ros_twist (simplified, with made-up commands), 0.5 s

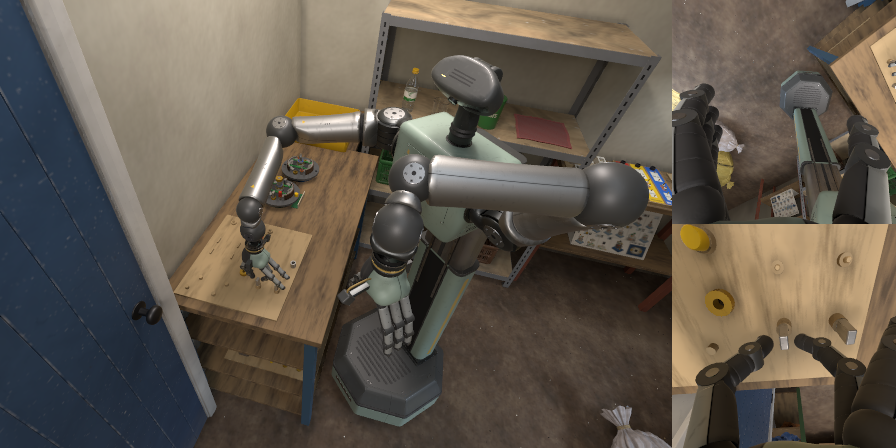R 552 -247 67, 0 0 -100, -69 73 0, 21, tips 0 -20 145, 23 100 131, 0 18 146, -23 102 130. L 494 266 508, 0 0 -100, 0 -100 0, 126, tips 0 76 145, 23 -74 147, 0 -74 147, -23 -74 147. Base. Camera 809 546 1135, -42 -58 -70, -85 52 8

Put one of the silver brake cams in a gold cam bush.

right_twist: {linear: {x: 0.000, y: 0.000, z: -0.014}, angular: {x: 0.00, y: 0.00, z: 0.00}}
right_gripper: {position: 0.017}
right_thumb: {thumb_x: 0.000, thumb_y: 0.007, thumb_z: 0.000}
right_index: {index_x: 0.000, index_y: 0.000, index_z: 0.000}
right_middle: {middle_x: 0.000, middle_y: -0.005, middle_z: 0.000}
right_ring: {ring_x: 0.000, ring_y: 0.000, ring_z: 0.000}
left_twist: {linear: {x: 0.000, y: 0.000, z: 0.000}, angular: {x: 0.00, y: 0.00, z: 0.00}}
left_gripper: {position: 0.126}
left_thumb: {thumb_x: 0.000, thumb_y: 0.000, thumb_z: 0.000}
left_index: {index_x: 0.000, index_y: 0.000, index_z: 0.000}
left_middle: {middle_x: 0.000, middle_y: 0.000, middle_z: 0.000}
left_ring: {ring_x: 0.000, ring_y: 0.000, ring_z: 0.000}
cmd_vel: {linear: {x: 0.000, y: 0.000}, angular: {z: 0.000}}
